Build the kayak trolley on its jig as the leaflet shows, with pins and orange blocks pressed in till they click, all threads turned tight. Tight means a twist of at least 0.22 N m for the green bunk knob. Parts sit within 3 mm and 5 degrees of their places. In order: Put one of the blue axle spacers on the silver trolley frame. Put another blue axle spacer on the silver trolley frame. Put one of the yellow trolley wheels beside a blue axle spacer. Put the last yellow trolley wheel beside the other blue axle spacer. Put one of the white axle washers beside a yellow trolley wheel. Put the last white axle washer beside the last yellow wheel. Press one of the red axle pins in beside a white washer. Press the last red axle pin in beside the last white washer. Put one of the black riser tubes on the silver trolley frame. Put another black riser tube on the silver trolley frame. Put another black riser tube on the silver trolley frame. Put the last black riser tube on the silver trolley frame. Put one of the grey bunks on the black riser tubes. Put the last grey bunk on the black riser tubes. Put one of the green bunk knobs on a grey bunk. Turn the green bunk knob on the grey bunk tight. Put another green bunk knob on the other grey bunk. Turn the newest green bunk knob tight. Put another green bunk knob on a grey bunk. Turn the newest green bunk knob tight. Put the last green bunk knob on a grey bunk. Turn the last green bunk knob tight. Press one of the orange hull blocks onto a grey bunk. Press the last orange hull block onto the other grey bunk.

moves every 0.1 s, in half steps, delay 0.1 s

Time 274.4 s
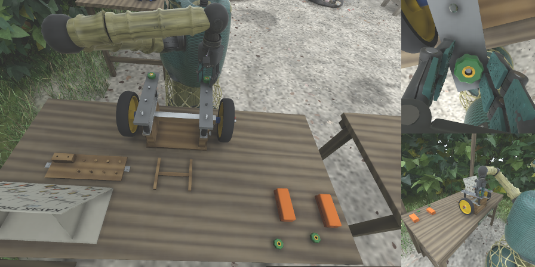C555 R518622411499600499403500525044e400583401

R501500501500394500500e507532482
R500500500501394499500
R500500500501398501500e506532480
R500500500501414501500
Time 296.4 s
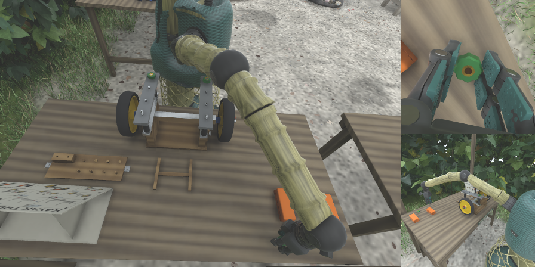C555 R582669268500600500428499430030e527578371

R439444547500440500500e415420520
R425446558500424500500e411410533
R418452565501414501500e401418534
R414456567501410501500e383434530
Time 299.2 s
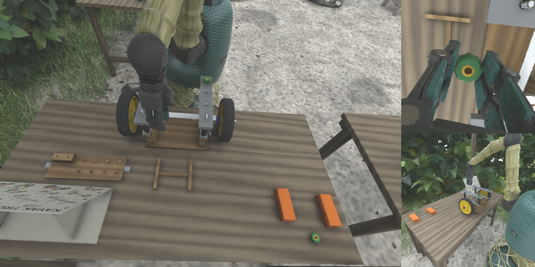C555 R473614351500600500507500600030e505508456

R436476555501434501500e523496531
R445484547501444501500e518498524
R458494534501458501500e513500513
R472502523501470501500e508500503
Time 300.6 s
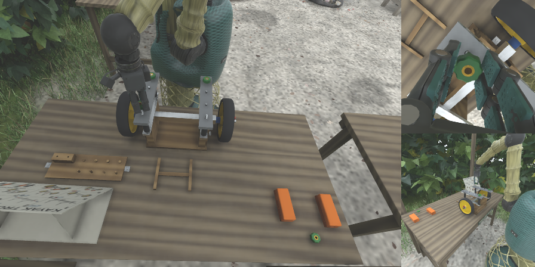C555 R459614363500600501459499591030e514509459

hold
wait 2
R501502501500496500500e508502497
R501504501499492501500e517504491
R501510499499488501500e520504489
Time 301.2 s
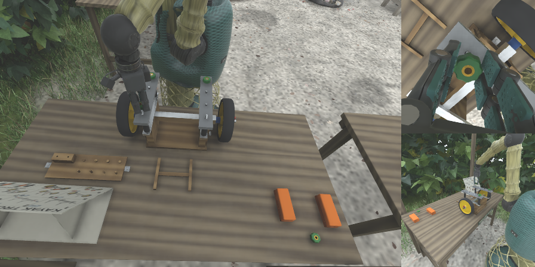C555 R459614363500600500457499590030e515509458

R500514500500482500500e506502492
R500516500500484500500
R499516501500488500500
R500514503
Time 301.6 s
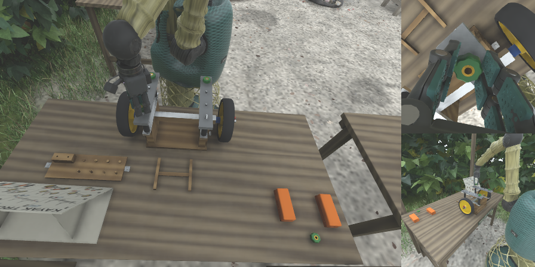C555 R459618362499600500447499585030e515509456

R501514501
R503512500
R501510501
R501508501
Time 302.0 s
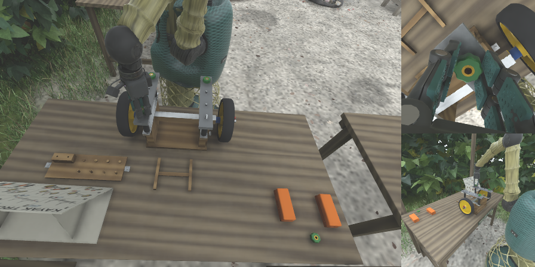C555 R459621363499600500446499584030e514509456

R500504500500504500500
R500502500500526500500e531508486
R500502500500554500500
R501502499500580500500e581530462
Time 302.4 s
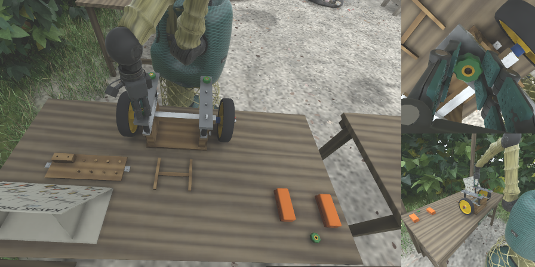C555 R459621363499600500464499593030e520511453

R501502499500596500500e599542452
R501502499499604501500e603550445
R500504500499606501500e598554442
R500504500500608500500e592562439
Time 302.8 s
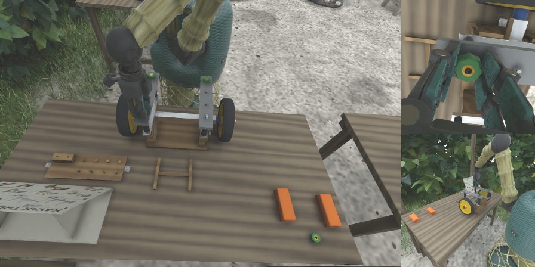C555 R459621363500600500537500593030e540521441

R500504500500608500500e586568439
R500504500499606501500e581570439
R500504500499606501500e573574438
R500504500500606500500e565578438
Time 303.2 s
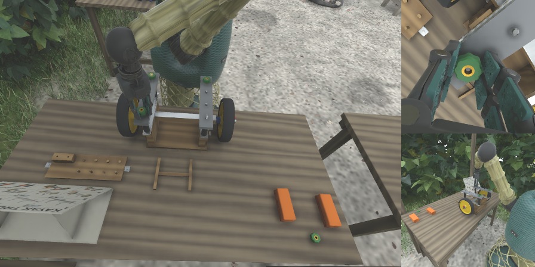C555 R459621363500600500593500538030e556535428

R500504500500606500500e559582438
R500504500500608500500
R500504500500608500500e544582439
R500504500500606500500e540586438
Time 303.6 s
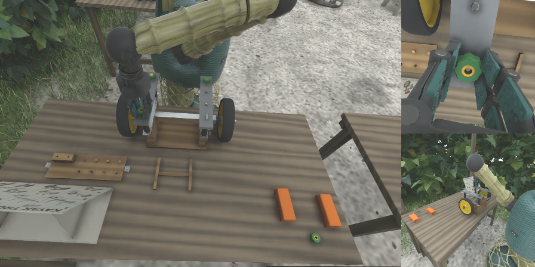C555 R459621363499600500592501460030e567552415

R500504500500606500500e532586442
R500504500500606500500e525584443
R499504501500608500500e521584445
R499504501497608500500e515582448
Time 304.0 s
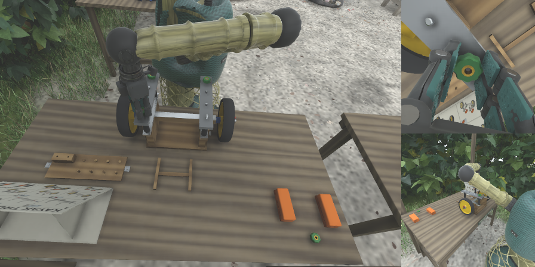C555 R459621363499600500526500403030e573570403

R497504500499606501500e507584448
R497504500500606500500e507584450
R497504500497608500500e501582453
R499504501499608501500e499580456
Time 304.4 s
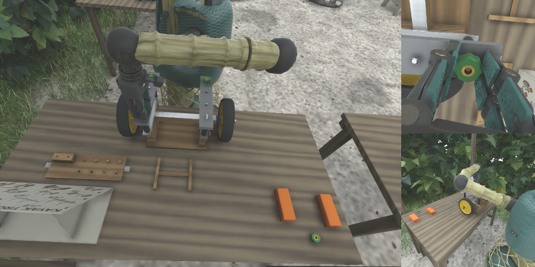C555 R459621363499600500458500409030e574587393

R497504500499606501500e493580456
R497504500499606501500e487580456
R497504500499604501500
R497504500499590501500e500514494
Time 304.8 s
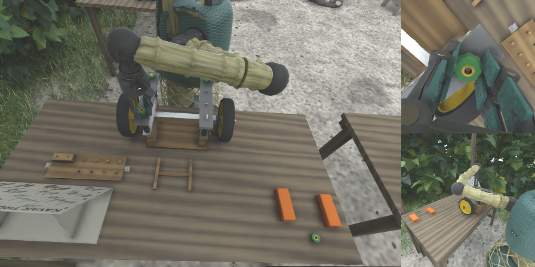C555 R459621363499600500406500466030e571602385

R497504500499570501500e510464521
R497504500499538501500e510466521
R500504500499514501500
hold
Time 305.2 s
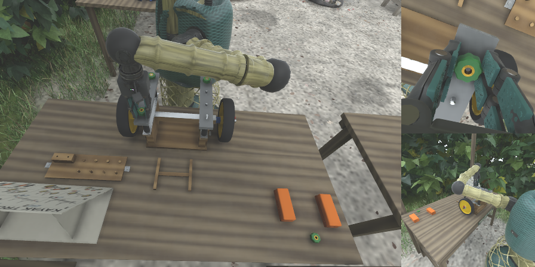C555 R459621363499600500400499498030e573596388

hold
R500500500500500500500
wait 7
R500500500500496500514e500488506
R500502500500474500500e509442534
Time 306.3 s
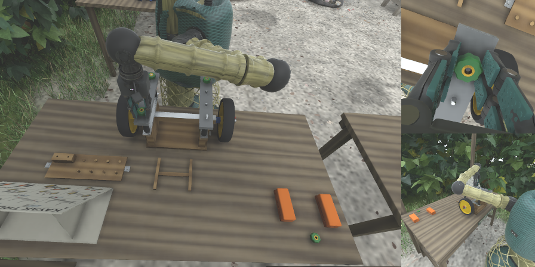C555 R459621363499600501400499498031e573595388

R500502500499450501500
R501498504499424501500
R501500501499406501500e499424547
R500500500500398500500
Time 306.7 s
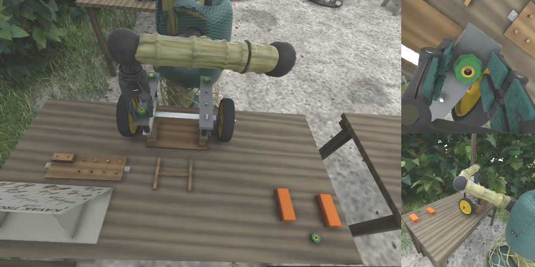C555 R459622362499600500411499454045e574578398

R499498501501396501500e489422548
R500496503500394503500e487426550
R501498501499394501500e482424552
R501500501500394500500
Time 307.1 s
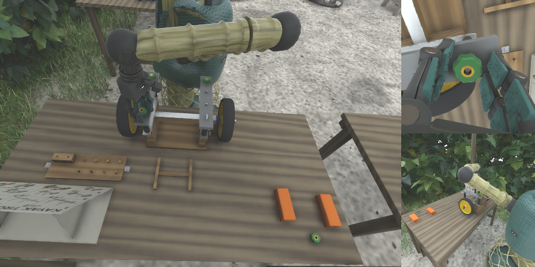C555 R459622362499600500470500405045e571561409

R500498503500396500500e469422554
R501498501500396500500
R501498499500396503500e459426555
R499498501500394503500e455428557
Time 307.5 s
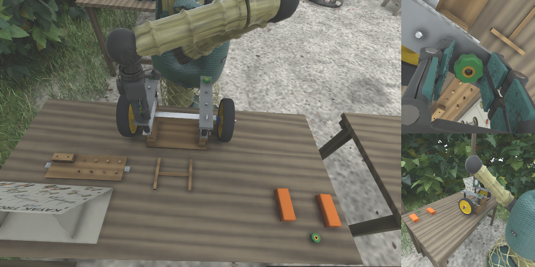C555 R459622362500600500547500412045e563544422

R500498503500396500500
R501498501500402500500e442434555
R500496500500408500500e449448545
R503498500500408500500e453456538
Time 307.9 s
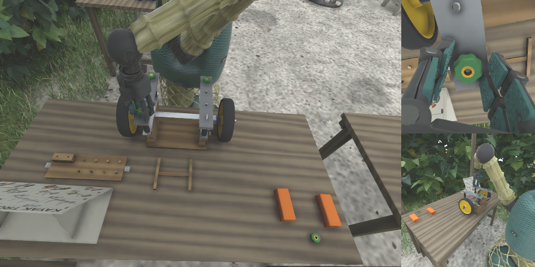C555 R459622363499600500595501469045e551529433

R501500501500402500500
R500500503500398500500e425444552
R497498503500396500500
R500498500499396501500e408450555
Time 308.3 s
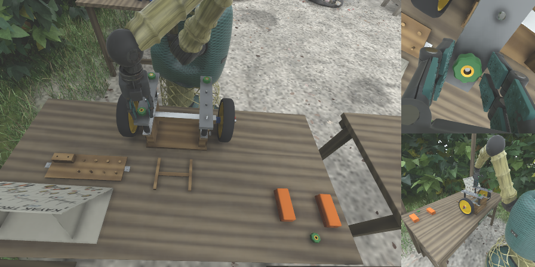C555 R459622363500600500591500542045e535518444

R500498500500396500500
R501498501500396500500e398460548
R501498501500396500500
R501498501500398500500e407476540
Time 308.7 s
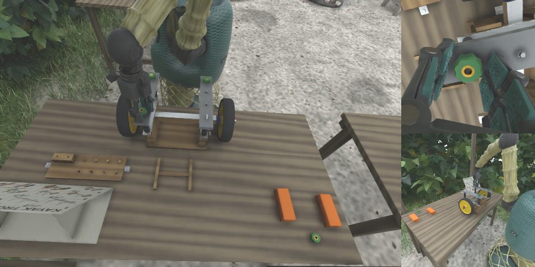C555 R459622362499600500533500594045e513509456

R500498503500400500500e448490521
R500500500500406500500e486498506
R503500500500422500500e500500500
R500500500500458500478e514502494
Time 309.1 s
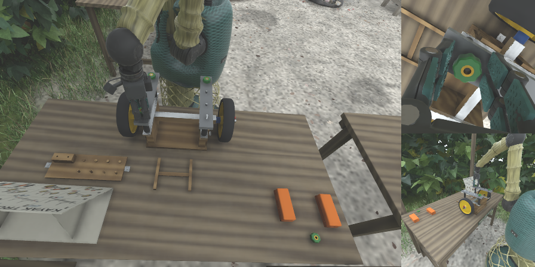C555 R459622362499600500462499592045e506508458

R499500501500510500500e541508484
R501500501500556500500e571516472
R503500500500588500500
R503500500500602500500e607538452
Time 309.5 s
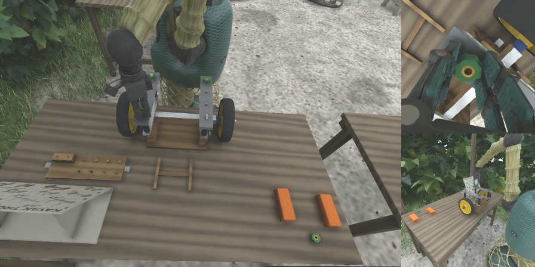C555 R459622363500600500478500597031e519511453

R501500501500606500500
R501500501500606500500e605552443
R500500500500606500500
R501500501500606500500e590562441
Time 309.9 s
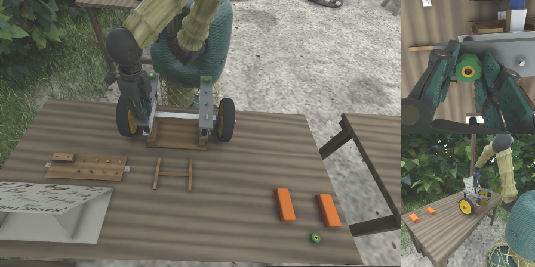C555 R459622363500600500554500584030e540521441

R500502500499606501500
R500502500501606501500e579572438
R500502500500606500500e572576436
R500502500500606500500e566578439
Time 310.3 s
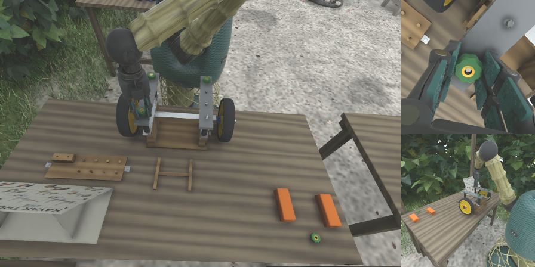C555 R459622363500600500598500520030e557536428

R500502500500606500500e558580439
R500502500500606500500e549580439
R500502500500606500500e542580441
R500502500500604500500e535582442
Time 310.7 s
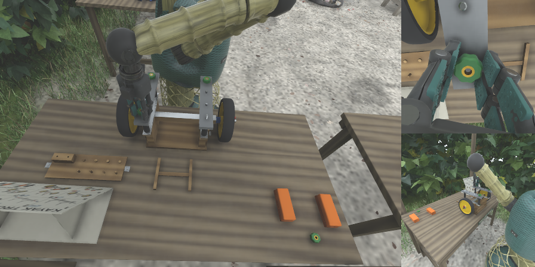C555 R459622363499600500583500444030e568553415

R500502500500604500500e530582445
R500502500500606500500e523582446
R500502500499606499500e517582446
R500502500499606499500e513580448
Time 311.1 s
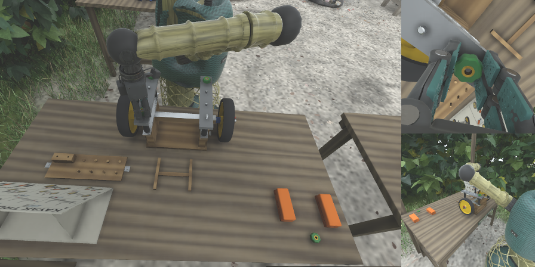C555 R459622363499600500518500402030e573571403

R500502500499606499500e507578450
R500502500499606499500e504578453
R500502500499606499500e500576455
R500502500500606500500e496576456
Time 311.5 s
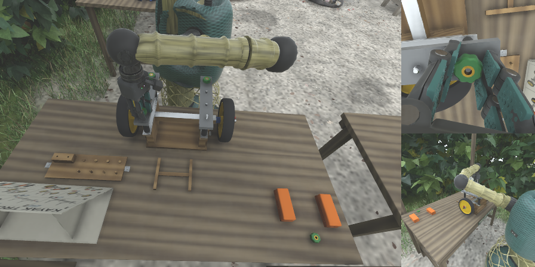C555 R459622363499600500434500425030e574588393

R500502500499606501500e491576458
R500502500499598501500e493544476
R500502500499580501500e503486508
R500502500497556500500e507460524
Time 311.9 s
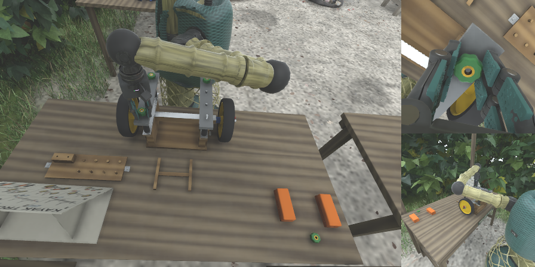C555 R459622363499600501402499480030e573595388

R500502500497526500500
R500502500500508500500
hold
hold
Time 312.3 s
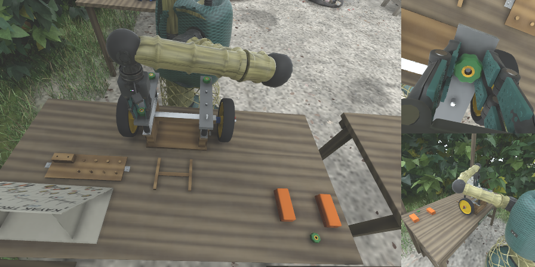C555 R459622363499600500400499498030e573593390

R500500500
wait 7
R500500500500472500514
R500502500500442500500e503460523
R500502500500418500500
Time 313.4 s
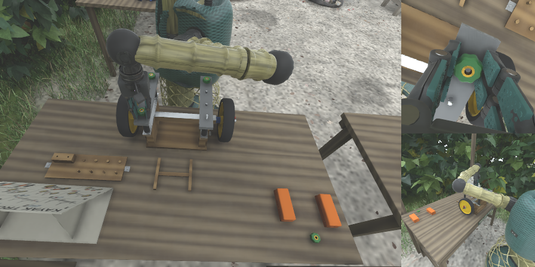C555 R459622363499600500402499478042e574588392

R500500500500402500500e500428542
R500496503499396501500e497426545
R500498503499396501500e494424548
R501500501500396500500e487422550
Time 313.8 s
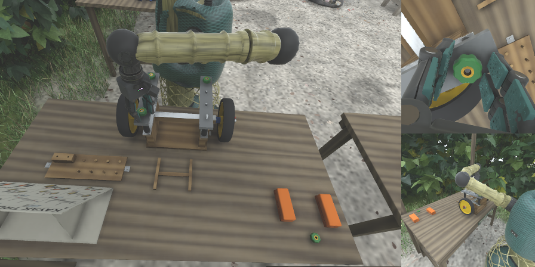C555 R459622362499600500445499417045e573572402

R501498501501394501500
R500498503500394503500e477422554
R500496503499396501500e473424552
R500498500500396500500
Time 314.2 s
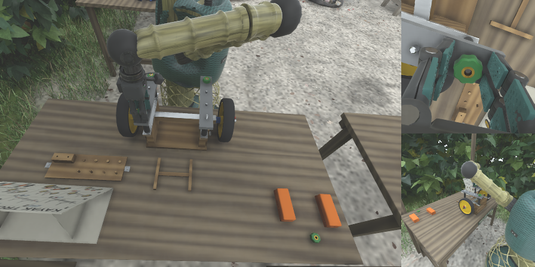C555 R459622363499600500521500402045e568555414

R500498500500396500500e459424555
R501498501500396500500
R501500501501394501500e449428557
R501498501499394501500
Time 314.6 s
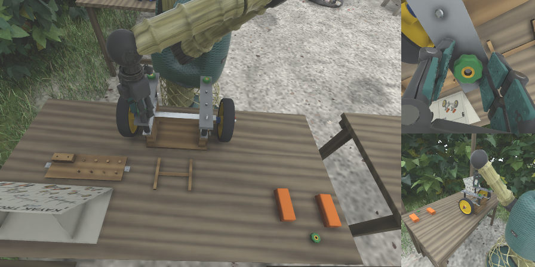C555 R459622362499600500585501447045e558538426

R501498501499396501500e436430558
R500496503500396500500
R500498500500396500500e422438555
R499500501500396500500
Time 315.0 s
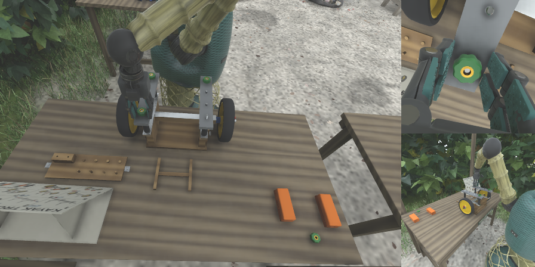C555 R459622362500600500597500523045e543523439

R501498501500396500500e412446554
R501498501500394500500
R500500500499396501500e401456551
R499500501499396501500
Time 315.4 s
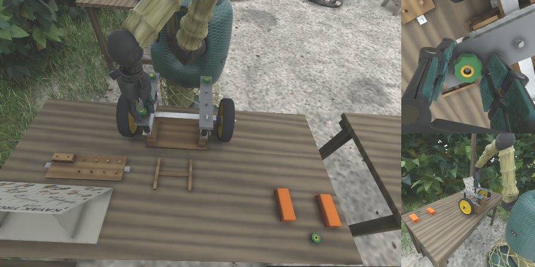C555 R459622362499600500551500586045e522512451

R501498501500396500500e394470547
R501498501500398500500e424482531
R500498500500402500500e466494514
R503498500500414500500e492500503
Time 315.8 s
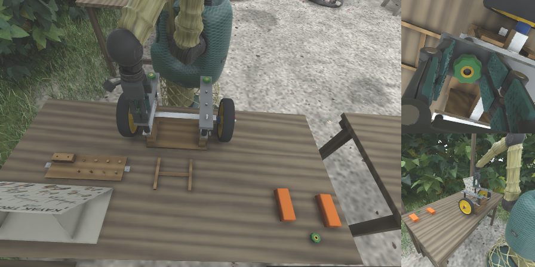C555 R459622362499600500469500595045e506508458

R501500501500434500478e504500499
R499500501500484500500e528504489
R499500501500536500500
R503500500500574500500e585522466
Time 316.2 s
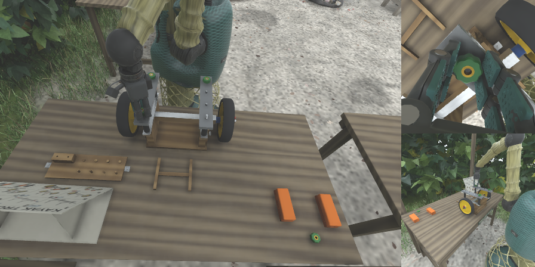C555 R459622363499600500462500593030e511509456

R501500501500598500500
R503500500500606500500e609542448
R501500501500606500500
R501500501500606500490e600556442
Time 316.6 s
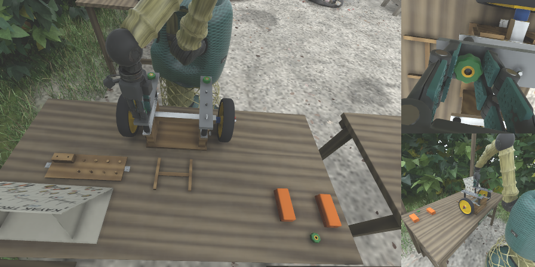C555 R459622363500600500536500593030e533517446

R501500501500606500500
R501500501500606500500e588564441
R500500500500606500500e582570438
R500500500500606500500e575574436
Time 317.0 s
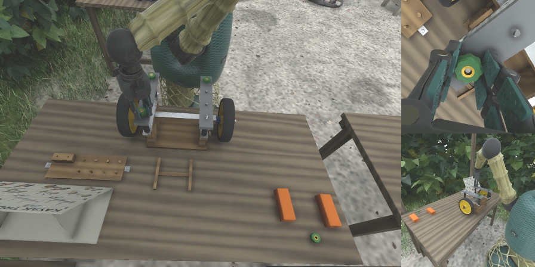C555 R459622363500600500592500539030e552530432

R500502500500606500500
R500502500500604500500e558576439
R500502500500604500500e554582438
R500502500500606500500e547582439
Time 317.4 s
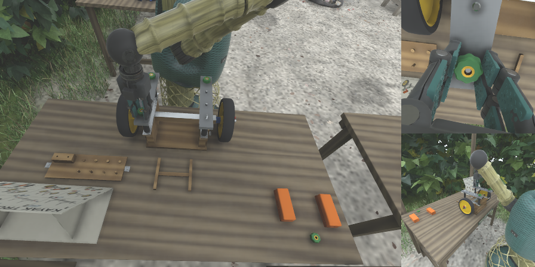C555 R459622363499600500592501462030e565547419

R500502500500606500500e538582442
R500502500500606500500e531582443
R500502500499606499500e525580446
R500502500499606499500e520580446
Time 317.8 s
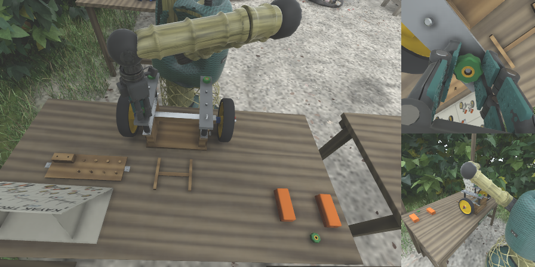C555 R459622363499600500537501407030e572564407

R500502500499606499500e515580448
R500502500499604499500e510578450
R500502500499604499500e506578452
R500502500497606500500e501578453
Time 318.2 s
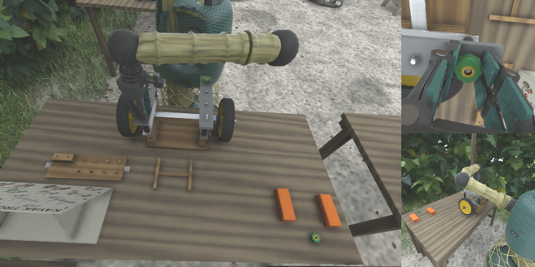C555 R459622363499600501460500409030e574582396

R500502500497606500500e499576456
R499502501497606500500e491574458
R499502501497604500500
R499502501499588501500e496518490
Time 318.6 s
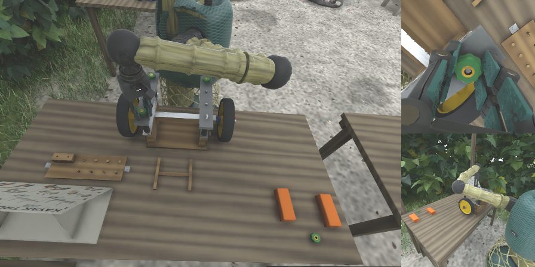C555 R459622363499600501404500473030e573597387

R500502500499570501500e506466520
R500502500499542501500e507460524
hold
hold
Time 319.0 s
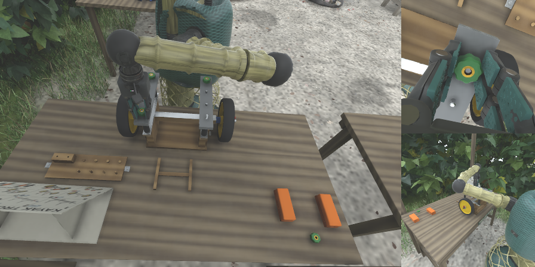C555 R459622363499600501400499498030e573592390

hold
R500500500500500500500
hold
hold
hold
R500500500500500500500
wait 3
R500500500499470501514
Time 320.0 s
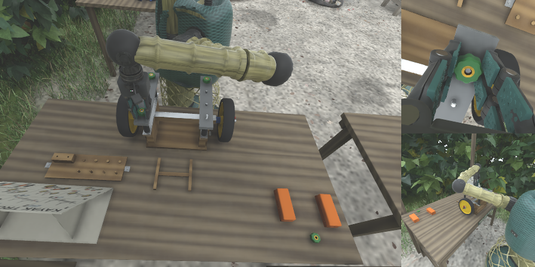C555 R459622363500600501400500499030e573592390

R500502500499440501500e504460524
R500502503500418500500
R500500503500404500500e499430541
R500498503500396500500e494426545
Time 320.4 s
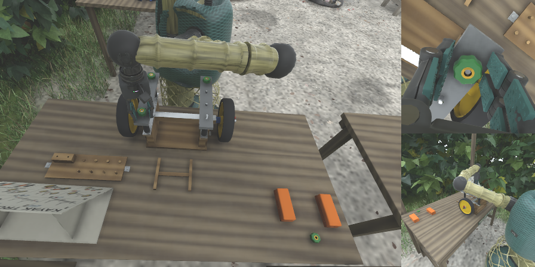C555 R459623362499600500412500453044e574579397

R501496501500394503500e492426548
R500498500499394501500e487422550
R501498501500396500500
R500498503501396501500e476422552
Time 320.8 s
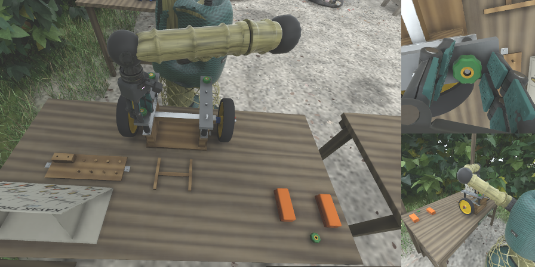C555 R459623362500600500482500402044e571562408

R501496501500396503500e473426552
R500498500499396501500e466424554
R500498500500394500500
R500498503500394500500e451424558
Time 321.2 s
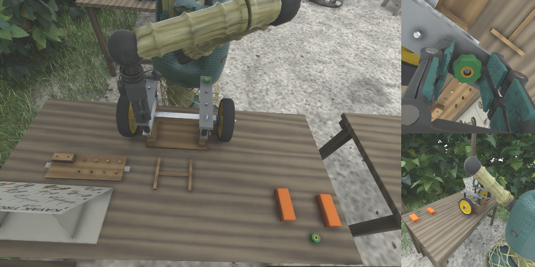C555 R459623362499600500549500413044e563545420

R501498501500396500500
R501500501500396503500e442430558
R499498501499396501500e438432557
R501498501500396500500
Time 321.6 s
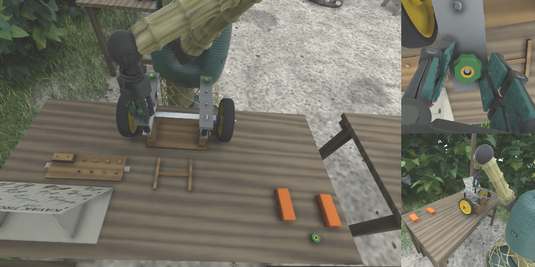C555 R459623363499600500597501474044e551529433

R501498501500396500500e419436558
R499498501500394500500
R501498501500394500500e408446555
R501498501500396500500
